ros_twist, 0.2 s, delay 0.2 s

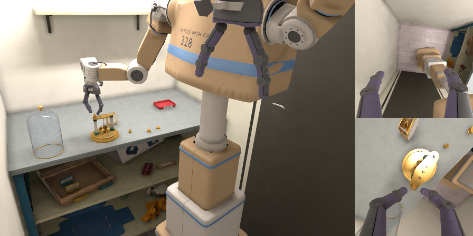R 226 -589 955, 0 1 -100, -46 89 1, 28, tips 0 -22 146, 0 22 147. L 332 307 1368, 0 0 -100, 0 -100 0, 126, tips 0 75 146, 0 -74 147. Base. Camera 706 600 1507, -59 -68 -43, -76 64 4

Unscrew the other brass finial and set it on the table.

right_twist: {linear: {x: -0.002, y: 0.004, z: -0.029}, angular: {x: 0.00, y: 0.00, z: 0.00}}
right_gripper: {position: 0.028}
right_thumb: {thumb_x: 0.000, thumb_y: 0.000, thumb_z: 0.000}
right_index: {index_x: 0.000, index_y: 0.000, index_z: 0.000}
left_twist: {linear: {x: 0.000, y: 0.000, z: 0.000}, angular: {x: 0.00, y: 0.00, z: 0.00}}
left_gripper: {position: 0.126}
left_thumb: {thumb_x: 0.000, thumb_y: 0.000, thumb_z: 0.000}
left_index: {index_x: 0.000, index_y: 0.000, index_z: 0.000}
cmd_vel: {linear: {x: 0.000, y: 0.000}, angular: {z: 0.00}}
